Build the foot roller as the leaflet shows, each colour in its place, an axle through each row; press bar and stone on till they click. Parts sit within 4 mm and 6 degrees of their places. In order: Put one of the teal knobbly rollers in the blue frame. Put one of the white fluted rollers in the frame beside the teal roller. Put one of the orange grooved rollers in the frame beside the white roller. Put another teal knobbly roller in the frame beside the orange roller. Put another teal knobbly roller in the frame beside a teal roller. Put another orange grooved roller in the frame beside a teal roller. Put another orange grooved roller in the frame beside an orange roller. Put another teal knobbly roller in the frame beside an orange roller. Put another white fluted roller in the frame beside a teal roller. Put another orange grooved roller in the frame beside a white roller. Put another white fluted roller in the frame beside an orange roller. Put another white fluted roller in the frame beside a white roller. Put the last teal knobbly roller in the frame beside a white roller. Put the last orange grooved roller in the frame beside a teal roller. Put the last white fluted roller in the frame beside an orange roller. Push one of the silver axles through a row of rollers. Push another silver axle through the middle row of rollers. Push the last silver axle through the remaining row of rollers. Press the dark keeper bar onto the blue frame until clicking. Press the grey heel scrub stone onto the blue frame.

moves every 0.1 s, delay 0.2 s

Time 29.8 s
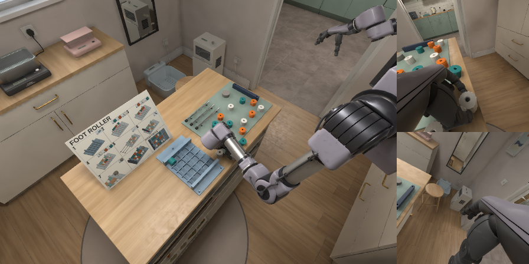C555 R665660496500600500450500586096t515488623i526605624m505606625r484606622l460602603e741573439 L545742387528593475443495418017t514476624i522432625m505456567r489460559l473462554e565682319

L493480508504500505500
L487477516508500509500
L481481523513500514500m500499499r500499499l500499499
L477487528517500518500
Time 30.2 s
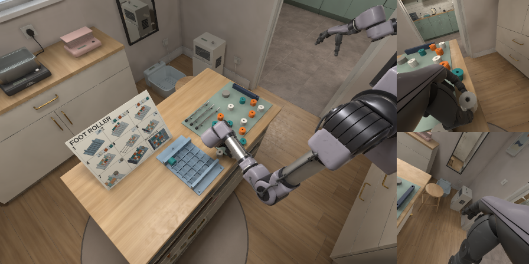C555 R665660496500600500450500586096t515488623i526605624m505606625r484606622l460602603e741573439 L543736389523595478444495418017t515476624i522432625m505456564r488458557l473461552e564681318

L475494530518500520500
L474498531518500520500
L474501532519500520500
L474502531519499520500
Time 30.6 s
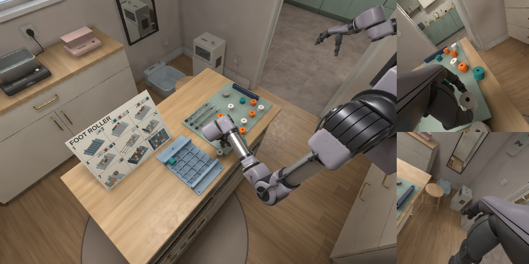C555 R665660496500600500450500586096t515488623i526605624m505606625r484606622l460602603e741573439 L532731401499600501444500417018t515476624i522432625m505455563r488458556l472460551e565682319

L475502530517499519500
L478503526515500517500
L480504523512500513500
L484506518508500509500
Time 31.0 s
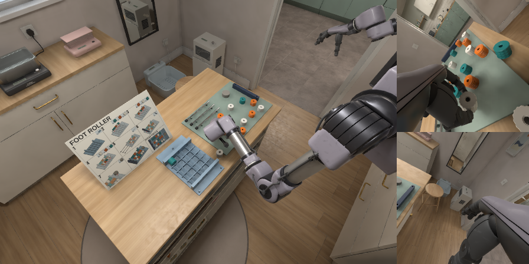C555 R665660496500600500450500586096t515488623i526605624m505606625r484606622l460602603e741573439 L521731415473593525444505417018t515476624i522432625m505455563r488458556l472460551e568683322

L491510511
L498513503
L504514497
L507511494499500499500
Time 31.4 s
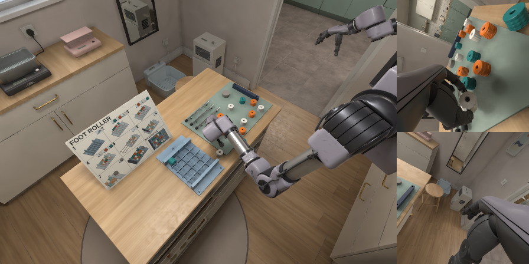C555 R664660496500600500450500586096t515488623i526605624m505606625r484606622l460602603e741573439 L515734421463587533443507418018t515476624i522432625m505455563r488458556l472460551e567683325

L507508494496500496500
L505507495492500491500
L501506499487500485500
L497501502484500482500
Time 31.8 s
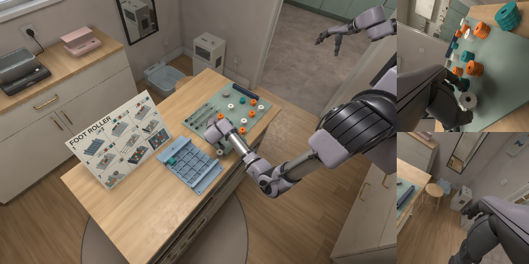C555 R664660496500600500450500586096t515488623i526605624m505606625r484606622l460602603e741573439 L517738419466589530443506418018t514476624i522432625m505455563r488458556l472460551e568683326

L496499503482500481500
L496500503482500481500
L496501504482500481500
L497499503483500482500t502493499i499508499
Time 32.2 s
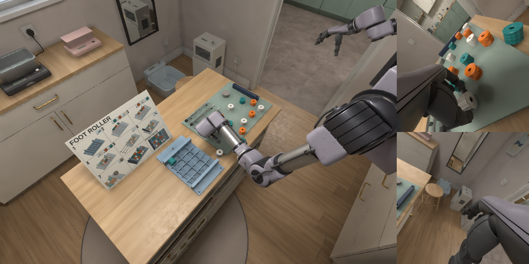C555 R665660496500600500450500586096t515488623i526605624m505606625r484606622l460602603e741573439 L517739419493600506444501417018t515476624i522432625m505455563r488458556l472460551e558678339

L499491502490500489500t502492498i499508498
L498485498i499509498
L491484487501500502500t501490498
L482484478504500505500t501492499i499507498
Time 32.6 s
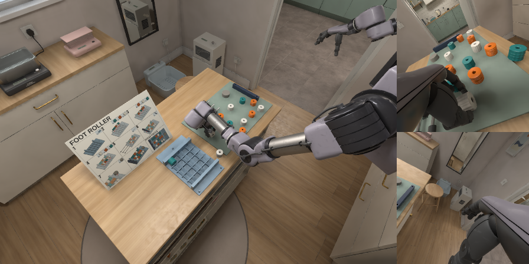C555 R664660496500600500450500586096t515488623i526605624m505606625r484606622l460602603e741573439 L517737419510599491444498417018t515477624i522432626m505455563r488458556l472460551e551672349

L474483469506500507500t501493499i499506498m500500501r500500501l500500501
L470484464507500507500t502492499i500508498
L466486459508500508500t502491498i499509498
L463489455508500509500t502490498i499510498m500500499r500500499
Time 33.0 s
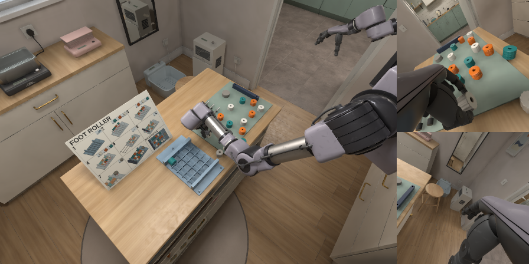C555 R665660496500600500450500586096t515488623i526605624m505606625r484606622l460602603e741573439 L509730410503600497444499417018t515477624i522432625m505455563r488458556l472460551e546673334

L463495453508500509500t501488497i499511497l500500499
L463500454508500508500t501491498i499510498
L465503457508500507500t501492499i499508498
L468504462507500507500t502496500i500505499m500500501r500500501l500500501
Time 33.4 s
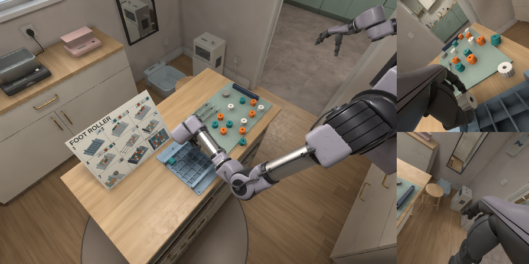C555 R665660496500600500450500586096t515488623i526605624m505606625r484606622l460602603e742573439 L494727392490599508444501417018t515476624i522432626m505455563r488458556l472460551e537667310

L472506465506500507500m500500502r500500502l500500502
L475507469506500506500t502495499m500500503r500501503
L479507474505500505500t501494499l500501502
L483505480503500504500
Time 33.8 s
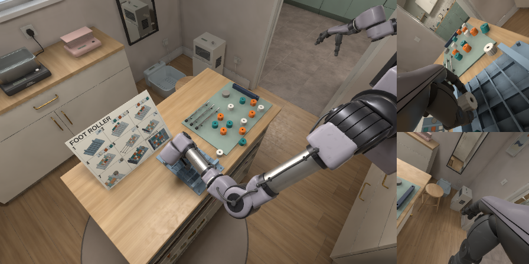C555 R665660496500600500450500586096t515488623i526605624m505606625r484606622l460602603e741573439 L481729377480596517444504417019t515478625i522432626m505456564r488458557l472460552e532658298

L491503489502500503500
hold
hold
hold
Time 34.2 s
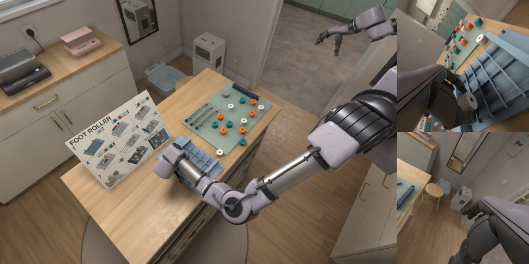C555 R665660496500600500450500586096t515488623i526605624m505606625r484606622l460602603e741573439 L475730370475594522444505417019t515477624i522432626m505455566r488459559l473461554e530656295

L501510499503500503500
L501518498506500507500
L502518498506500506500t500494499m500501501
L501511498504500504500
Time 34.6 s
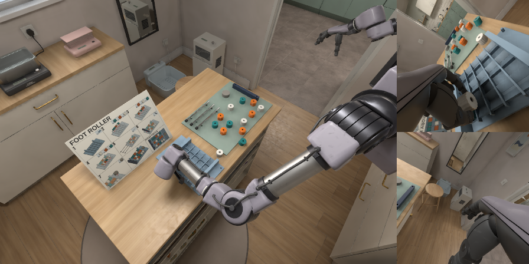C555 R664660496500600500450500586096t515488623i526605624m505606625r484606622l460602603e741573439 L475733370473593524444505418019t515477624i522432626m505455566r488459559l473461554e532657295

L501505498501500501500m500500501
L503502497498500498500r500500501
L500500500494500493500
L498500502490500489500
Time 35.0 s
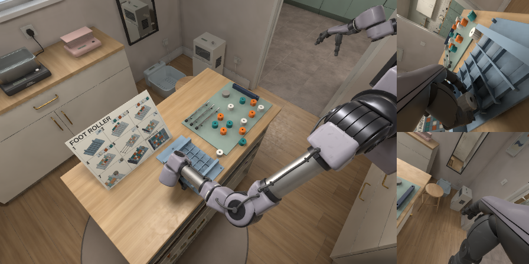C555 R665660496500600500450500586096t515488623i526605624m505606625r484606622l460602603e741573439 L475737369469591528443506418018t514477624i522432626m505456567r488459559l473461554e533658295

L496502504488500488500
L496503504489500489500
L497503504493500492500t502493499m500500499r500500499
L498503502496500496500
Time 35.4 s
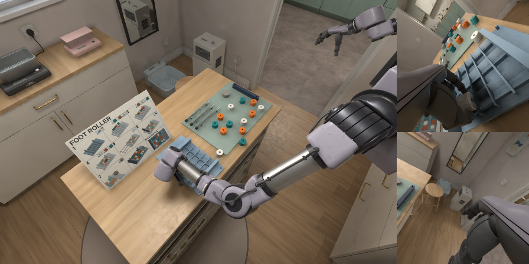C555 R664660496500600500450500586096t515488623i526605624m505606625r484606622l460602603e741573439 L475738369482597516444503417019t514477624i522432626m505456567r488459560l473461554e530660307

L499502500i500506499l500499499
Lm500500499r500499499
hold
hold
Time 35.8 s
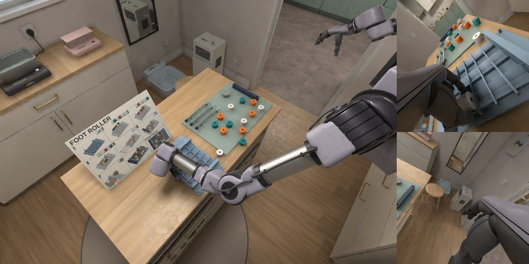C555 R664660496500600500450500586096t515488623i526605624m505606625r484606622l460602603e741573439 L474739370488599511444502417019t515477624i522432626m505456566r488458559l472461553e529660311

Lt501496499i500503499
Lt500499500i500499500r500501500
Lt500501500
Li500499500
Lt500501500i500499500
Lt500501500i500498500
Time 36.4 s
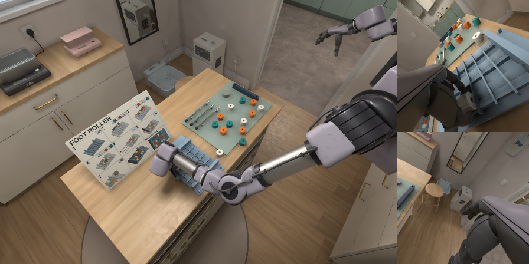C555 R664660496500600500450500586096t515488623i526605624m505606625r484606622l460602603e741573439 L474739370488599511444502417021t515479625i522431626m505456565r488458558l472460553e529660311

Lt500505500i500495500m500500501r500500501
Lt501509500i501492500m500501505r500501504l500501503
Li501492500m500500506r500501505l500502505
Lt500503500m500500506r500501505l500502505
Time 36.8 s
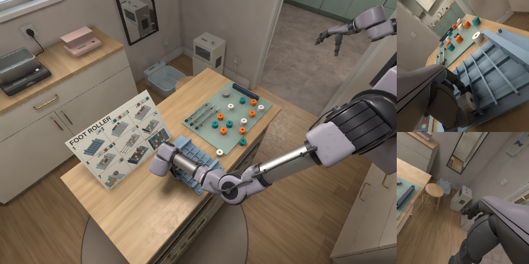C555 R665660496500600500450500586096t515488623i526605624m505606625r484606622l460602603e741573439 L474739370488599511444502417026t515482625i523427626m505456566r488459559l472460553e529660311

Lm500500504r500500504
Ll500500502
hold
Lm500500501
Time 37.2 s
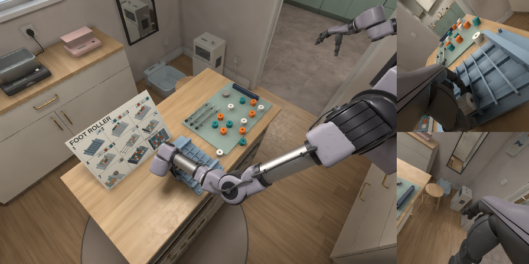C555 R665660496500600500450500586096t515488623i526605624m505606625r484606622l460602603e741573439 L474739370488599511444502417034t515487625i523420626m505457573r489460565l473462558e529660311

L501493502
L503481504500499499500
L511475512499497497500
L521479523497494494500
L532487535495491491500
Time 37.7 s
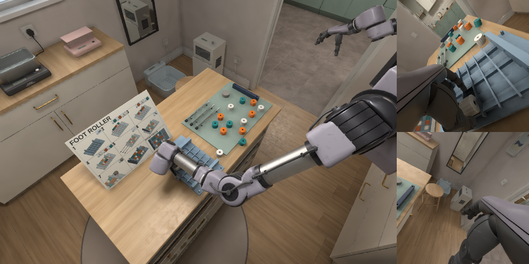C555 R665660496500600500450500586096t515488623i526605624m505606625r484606622l460602603e741573439 L475734371488599511445502416034t515487625i523420626m505457574r489459566l473462559e530659307

L539493543494488488500
L542497546494487487500
L543499548494487487500
L543500548494487488500
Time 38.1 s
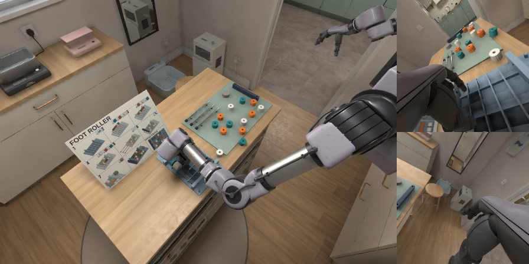C555 R665660496500600500450500586096t515488623i526605624m505606625r484606622l460602603e741573439 L489729385501600503457503410034t515487625i523420626m505457574r489459566l473462559e536666313

L543500548494487488500
L540500545494488488500
L538500542495489489500
L535500538495490490500
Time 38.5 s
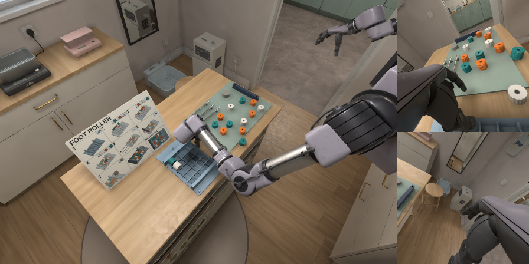C555 R665660496500600500450500586096t515488623i526605624m505606625r484606622l460602603e741573439 L507729405519598496475501403034t515487625i523420626m505457574r489459566l473462559e546674328

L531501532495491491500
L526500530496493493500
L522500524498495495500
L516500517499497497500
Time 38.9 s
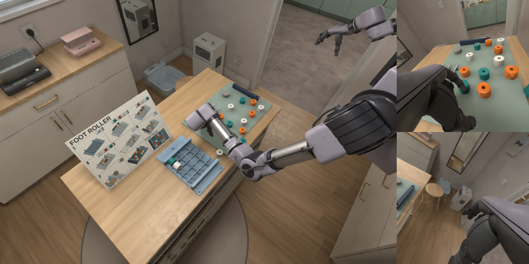C555 R665660496500600500450500586096t515488623i526605624m505606625r484606622l460602603e741573439 L522729420533594493489496401034t515487625i523420626m505457574r489459566l473462559e555676341

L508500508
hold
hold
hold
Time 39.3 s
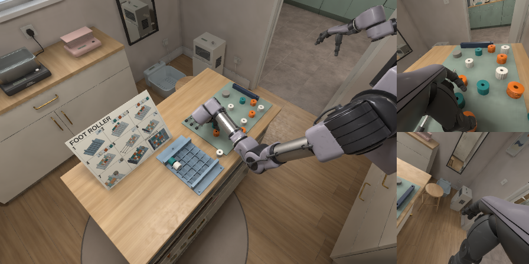C555 R665660496500600500450500586096t515488623i526605624m505606625r484606622l460602603e741573439 L527729426537593492492495400034t515487625i523420626m505457574r489459566l473462559e558676345

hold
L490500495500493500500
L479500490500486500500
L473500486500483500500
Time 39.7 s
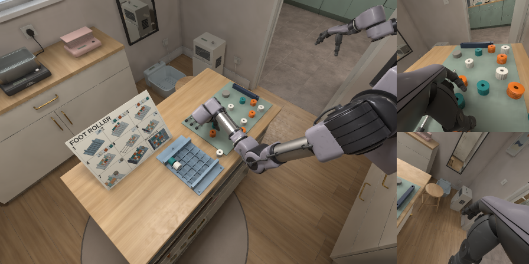C555 R665660496500600500450500586096t515488623i526605624m505606625r484606622l460602603e741573439 L527729426537593493493495400033t515487625i523420626m505457574r489459566l473462559e558676344

L473500486500483500500
L475500488500483500500
L479501489500486500500
L488500494500492501500
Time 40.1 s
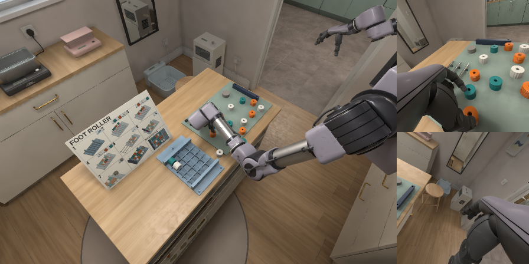C555 R665660496500600500450500586096t515488623i526605624m505606625r484606622l460602603e741573439 L516728421538593501517495402033t515487625i523420626m505457574r489459566l473462559e554677335

hold
hold
hold
L508507501
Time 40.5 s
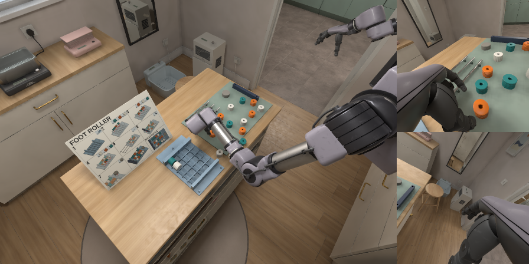C555 R665660496500600500450500586096t515488623i526605624m505606625r484606622l460602603e741573439 L512728419537593505527495404033t515487625i523420626m505457574r489459566l473462559e553677333

L514514502500500499500
L516519502
L511519501
L507519501
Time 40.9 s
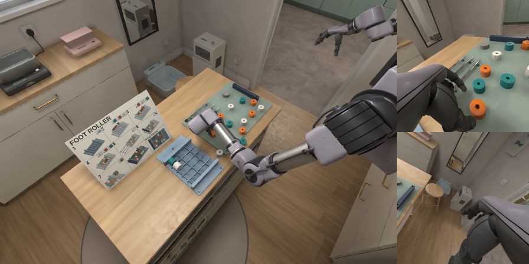C555 R665660496500600500450500586096t515488623i526605624m505606625r484606622l460602603e741573439 L516732419538593505527494404033t515487625i523420626m505457574r489459566l473462559e557678334

L504517500
L500510500
hold
hold
